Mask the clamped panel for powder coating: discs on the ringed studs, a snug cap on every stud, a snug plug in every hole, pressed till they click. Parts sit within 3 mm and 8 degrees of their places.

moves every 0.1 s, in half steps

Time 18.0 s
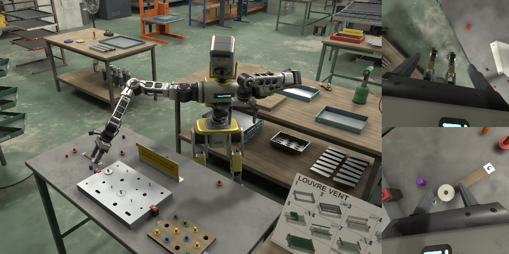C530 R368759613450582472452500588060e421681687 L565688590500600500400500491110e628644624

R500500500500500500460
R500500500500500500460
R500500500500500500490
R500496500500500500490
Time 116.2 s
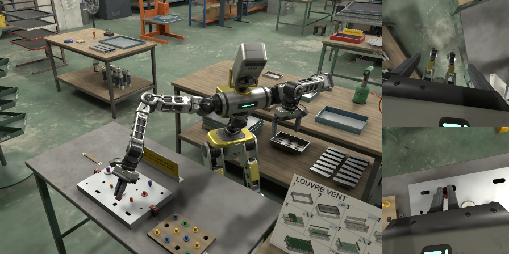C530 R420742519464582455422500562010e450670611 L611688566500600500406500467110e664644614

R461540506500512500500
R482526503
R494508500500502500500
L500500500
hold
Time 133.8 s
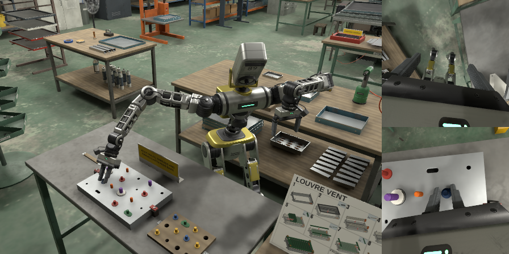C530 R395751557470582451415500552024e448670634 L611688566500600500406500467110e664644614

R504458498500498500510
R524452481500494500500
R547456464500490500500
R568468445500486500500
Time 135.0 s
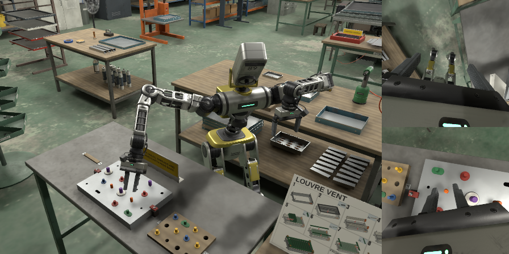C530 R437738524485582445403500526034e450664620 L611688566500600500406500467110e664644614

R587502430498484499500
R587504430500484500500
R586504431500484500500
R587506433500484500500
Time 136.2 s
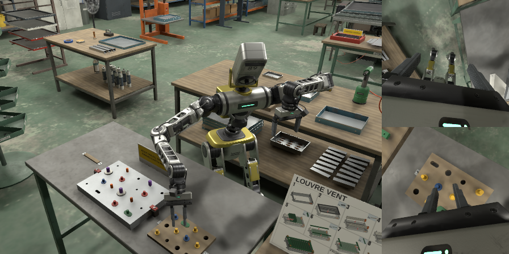C530 R494746479506582444401500489034e468700579 L611688566500600500406500466110e664644614

R542542467497490500500
R520548483
R505546494
R500530500
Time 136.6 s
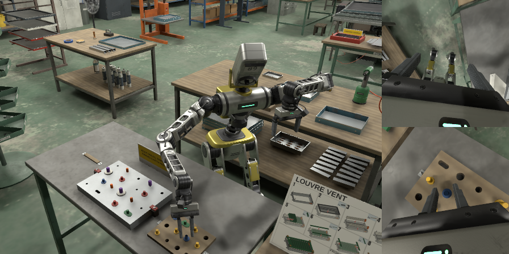C530 R499754475509582443401500485034e474705575 L611688566500600500406500467110e664644614

hold
hold
R499498502
R499500502500500500466
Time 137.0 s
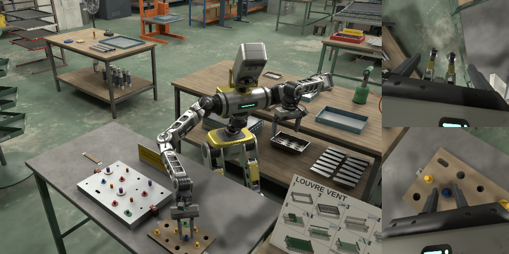C530 R499757475509582443401500485034e474705575 L611688566500600500406500467110e664644614

hold
hold
hold
R500496500
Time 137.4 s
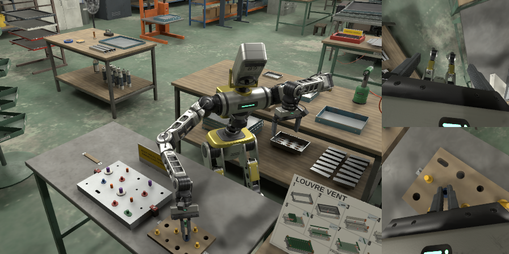C530 R499757475509582443401500485010e474705575 L611688566500600500406500467110e664644614

R500478500
R497458503
R490444521500510500500
R479444543501520498500
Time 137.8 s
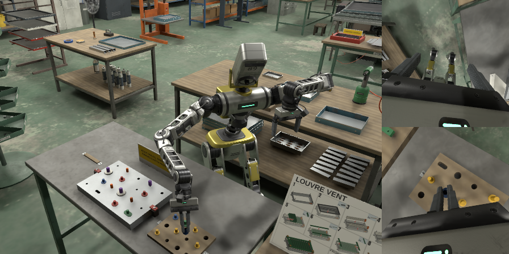C530 R498747478506582443401500490010e471702576 L611688566500600500406500467110e664644614

R464454569500526500500
R454468590500528500500
R452478599501528498500
R452486601501528498500
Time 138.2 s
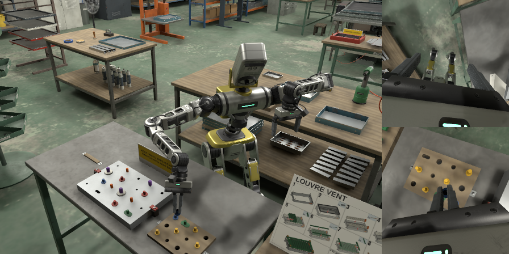C530 R488740497494581442401500511010e458693590 L611688566500600500406500467110e664644614

R451494603503530500500
R449498602503530500500
R449502602501530498500
R449508602500530500500
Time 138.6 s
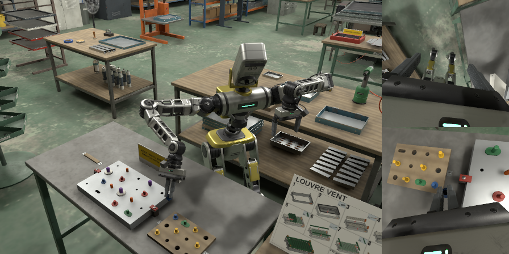C530 R477740519481582445405500533010e451676606 L611688566500600500406500467110e664644614

R453514597502528501500
R457520587503526500500
R467530566501522498500
R478536544500518500500
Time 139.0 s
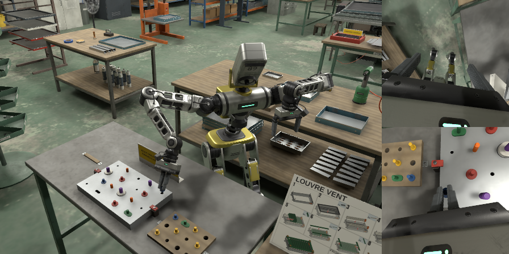C530 R469745536472582450413500549010e450665616 L611688566500600500406500467110e664644614

R490526521500510500500
R498510506
hold
hold
R500510500
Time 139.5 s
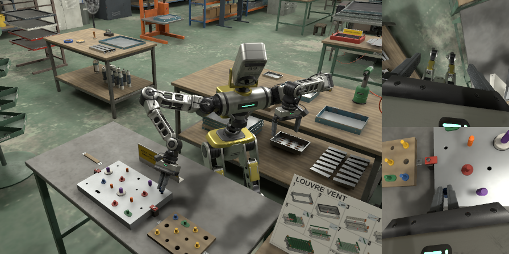C530 R468747538471582451414500552010e450665616 L611688566500600500406500467110e664644614

R500522500
R500526500
R500524500
R500524500
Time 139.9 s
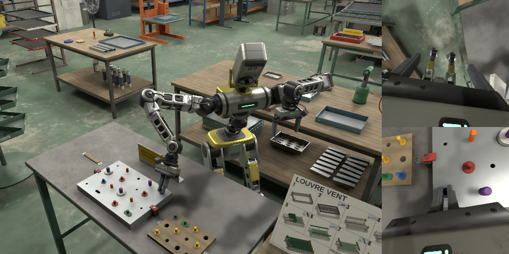C530 R468751538470581450414500551010e450667615 L612688567500600500406500467110e664644614

R500534500
R500536500
hold
hold
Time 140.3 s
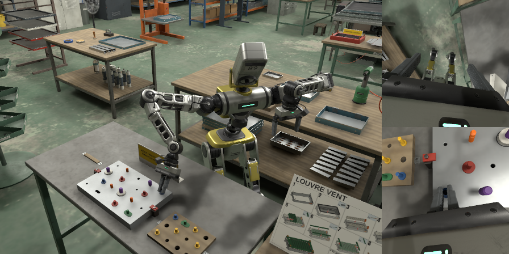C530 R468751538469580449414500551010e450667614 L612688567500600500406500467110e664644614

hold
R500516500
R500502500507500495514
R500500500
hold
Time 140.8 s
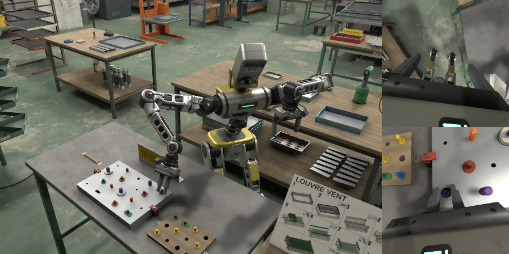C530 R468752538471582451414500551024e450667615 L611688566500600500406500466110e664644614

R500498500500500500500
R500496500
R500478500
R503460497500500500510
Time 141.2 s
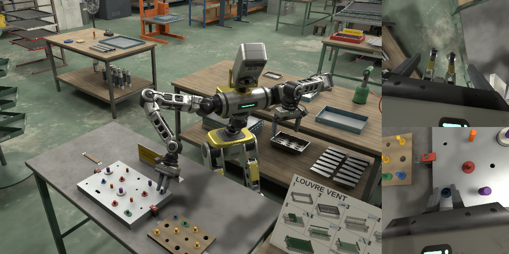C530 R468750538471582451414500551024e450666615 L611688566500600500406500467110e664644614

R513456479
R528462458
R542476436
R548488423
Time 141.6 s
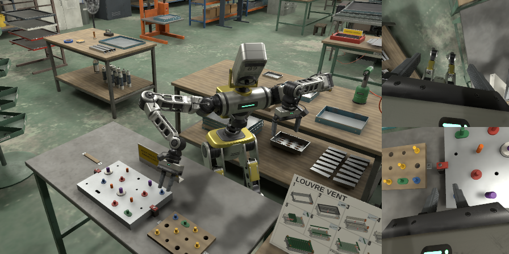C530 R472742532471582451414500551034e450670611 L611688566500600500406500467110e664644614

R552498418
R553502417
R553508417
R552512418e547576424
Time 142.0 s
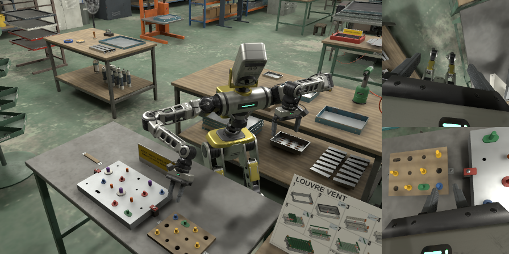C530 R484741514471582451414500552034e455690594 L611688566500600500406500467110e664644614

R551520423e553560429
R546526431
R536538449
R522544466
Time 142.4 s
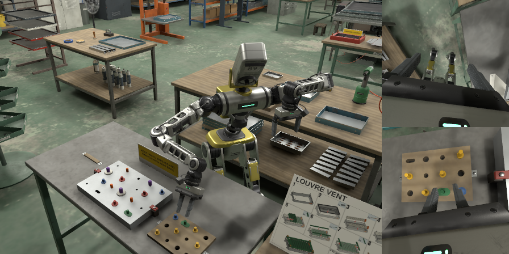C530 R494746498471582451414500552034e467701580 L611688566500600500406500467110e664644614

R509548484
R504546495
R500530500
hold
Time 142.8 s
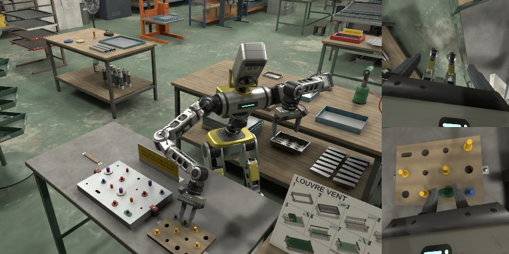C530 R496756495470582451414500552034e469705579 L611688566500600500406500467110e664644614

hold
hold
R500500500500500500466
hold
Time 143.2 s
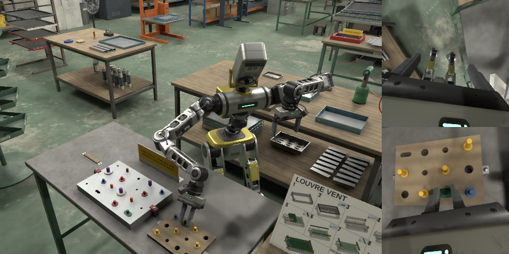C530 R496757495470582451414500552012e469705579 L611688566500600500406500467110e664644614

hold
hold
R502488501
R502468501
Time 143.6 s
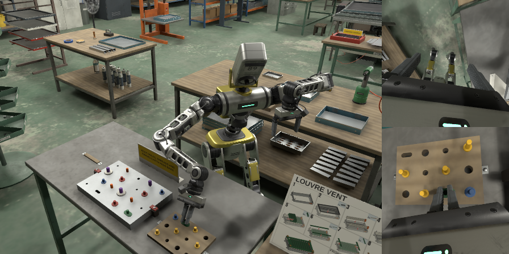C530 R496755495471582451414500551010e469705579 L611688566500600500406500467110e664644614

R488450505
R464444514
R439448524
R419458536
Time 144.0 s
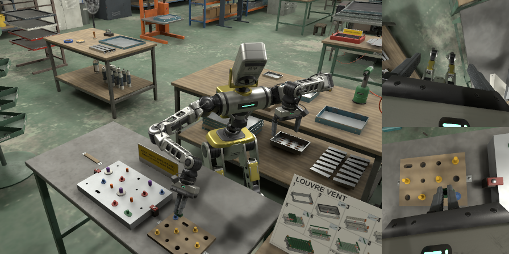C530 R487743499471582451414500551010e463699584 L611688566500600500406500467110e664644614

R407468541
R402474543500502500500
R401480544
R400484546
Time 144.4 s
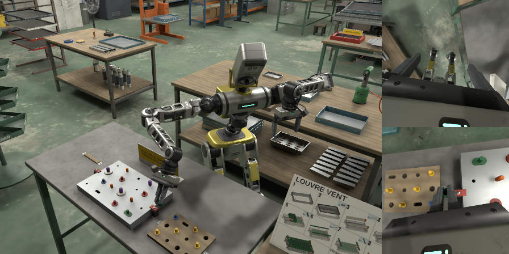C530 R466738508470582451415500552010e453684598 L611688566500600500406500467110e664644614

R398486544
R400488543
R400490543e493450554
R398492544
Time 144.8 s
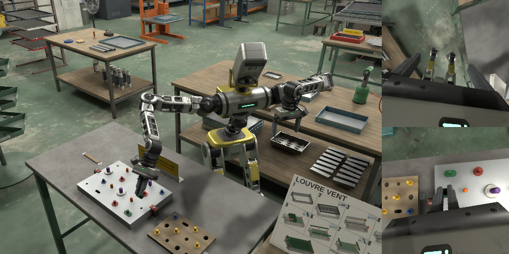C530 R444736518470582451415500552010e450670611 L611688566500600500406500467110e664644614

R400496546
R400498546
R398500544
R398502544
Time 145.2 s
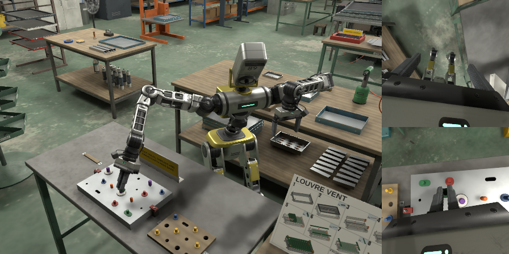C530 R421735528470582451415500552010e450664620 L611688566500600500406500467110e664644614

R400506543
R400512543
R407520541
R415530537500502500500
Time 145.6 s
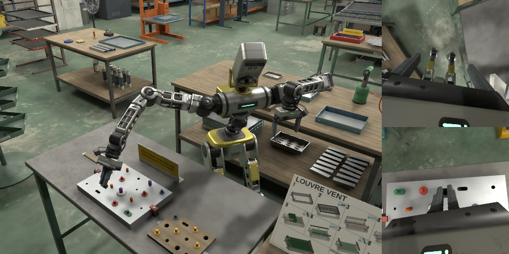C530 R400739537470582451415501553010e449667623 L611688566500600500406500467110e664644614

R433538529
R457546519
R478540510
R492520503
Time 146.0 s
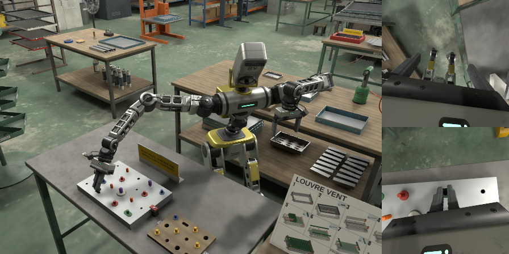C530 R392747540470582451415501553010e448673621 L611688566500600500406500467110e664644614

hold
hold
R502510501
R500522500
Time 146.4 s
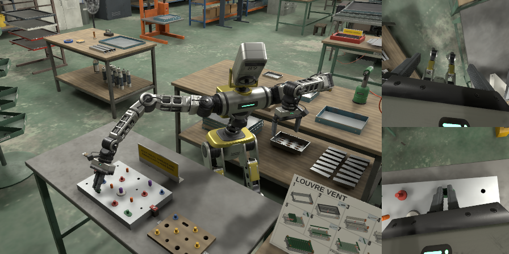C530 R392748541470582451415500553010e448674620 L611688566500600500406500467110e664644614

R501528498
R500532500
R500536500
R500548500
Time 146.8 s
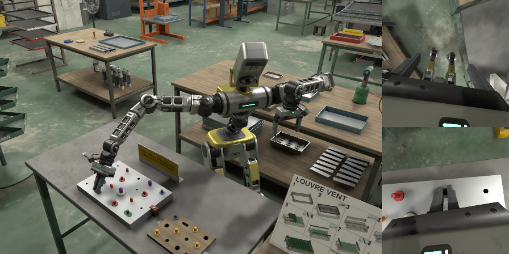C530 R392751540468580449416501554011e448676618 L612688567500600500406499467110e664644614

R500552500
R502552501508498497500
hold
hold
R500526500e501510498
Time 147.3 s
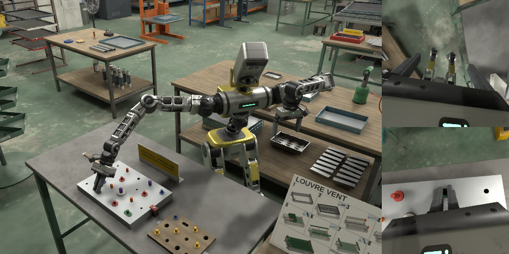C530 R392751540468579448416501554010e448676619 L613688567499600500406499467110e664644614

R500506500510498495513
R500500500
hold
R501498498
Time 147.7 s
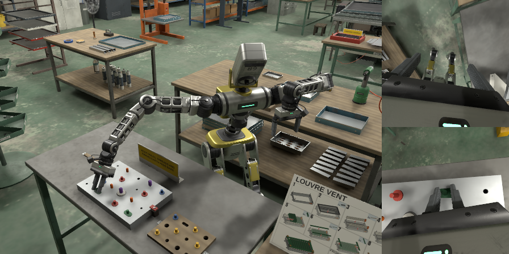C530 R391751540470582451415500553023e448676620 L611688566500600500406500467110e664644614

R501496498
R500478500
R504460498502500501510
R523450483500498500500
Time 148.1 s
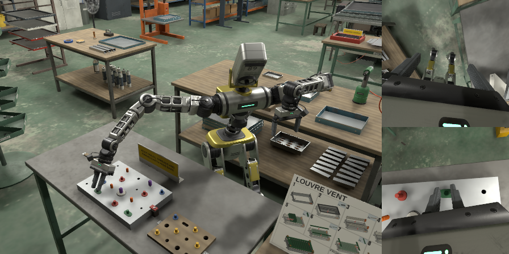C530 R392747540470582451415500553025e448674621 L611688566500600500406500467110e664644614

R546454465500496500500
R567466450500494500500
R580478437500494500500
R589488431500494500500
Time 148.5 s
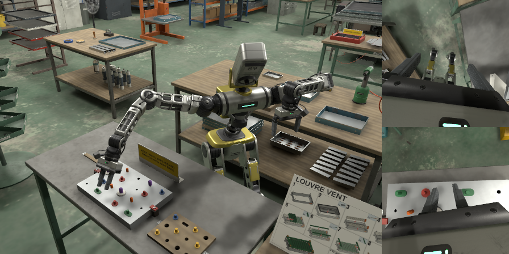C530 R403739532471582450413500550033e449669619 L611688566500600500406500467110e664644614

R590494432500494500500e502510470
R590498432498494499500e501524469
R589498431498494499500
R589502431500494500500
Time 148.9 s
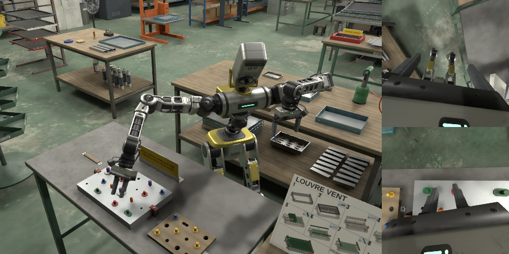C530 R422738517474582449411500546033e449673612 L611688566500600500406500467110e664644614

R590506432500494500500
R590508432500494500500
R589510431500494500500
R589514431500494500500
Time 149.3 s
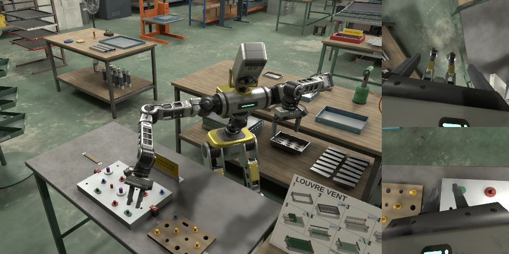C530 R445739500476582448409500542033e452683600 L611688566500600500406500467110e664644614

R587518433500494500500
R583524437498494499500
R575532443498494499500
R558540455
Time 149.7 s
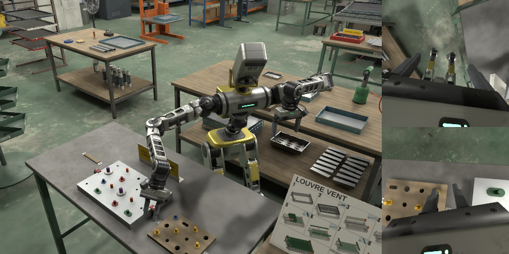C530 R463745486479582447407500538033e461694586 L611688566500600500406500467110e664644614

R540548469499496502500
R520552486
R505548497
R499530502
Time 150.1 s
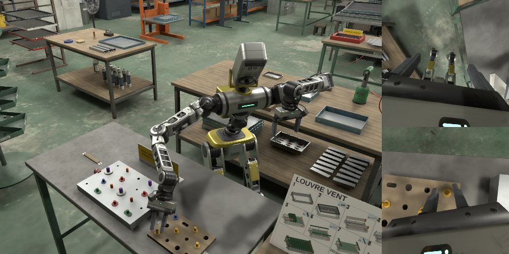C530 R468754482479582446407500536033e465700582 L611688566500600500406500467110e664644614

hold
hold
hold
hold
R500500500500500500466
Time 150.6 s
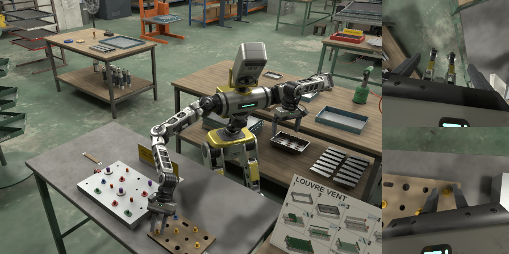C530 R468757482479582446407500536033e465700582 L611688566500600500406500467110e664644614

hold
hold
hold
R500496500
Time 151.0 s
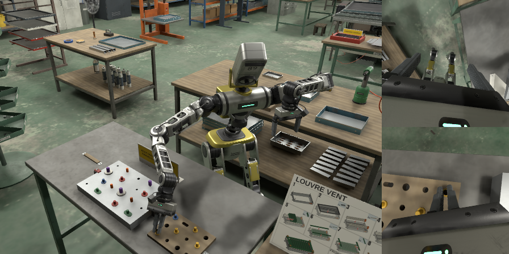C530 R468756482479582446407500536010e465700582 L611688566500600500406500467110e664644614

R500478500
R497458500
R485442511501504498500
R468432525501510498500
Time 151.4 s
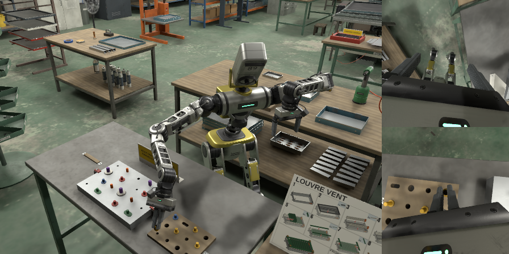C530 R467749483479582447407500537010e464697583 L611688566500600500406500467110e664644614

R444440544500512500500
R425456559500512500500
R414470566500514500500
R411478569500514500500
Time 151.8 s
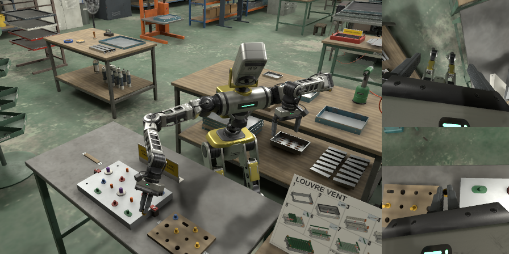C530 R452738495474582449411500546010e455688594 L611688566500600500406500467110e664644614

R411486569500514500500
R410492570501514498500
R410496570503514500500e485456554
R410498570502512501500e490462552
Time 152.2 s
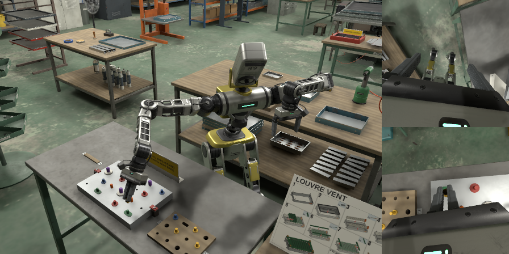C530 R432736510469582452416500555010e450676607 L611688566500600500406500467110e664644614

R410500570500514500500
R409502572500514500500
R410504570500514500500
R410506570500514500500
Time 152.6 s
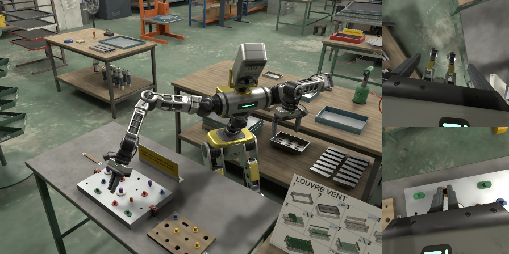C530 R412736526464582455422500563010e449669617 L611688566500600500406500467110e664644614

R409508569500514500500
R410510570502512501500
R410514570502512501500
R411516569500514500500e494518516
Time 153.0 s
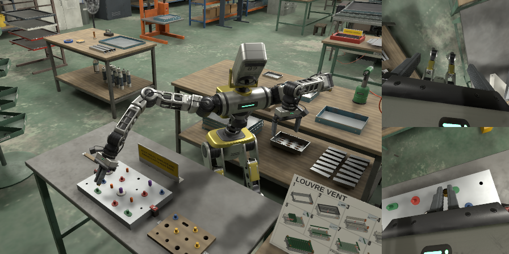C530 R393738541460582459429500570010e449667621 L611688566500600500406500467110e664644614

R418520564500514500500
R428526556500512500500
R442532545502510501500
R460536531502508501500
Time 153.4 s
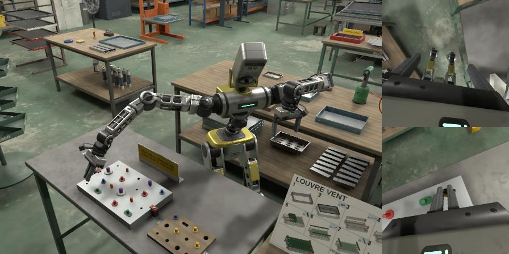C530 R377744553456582463436500577010e448673622 L611688566500600500406500467110e664644614

R480524514
R493508505500502500500
hold
hold
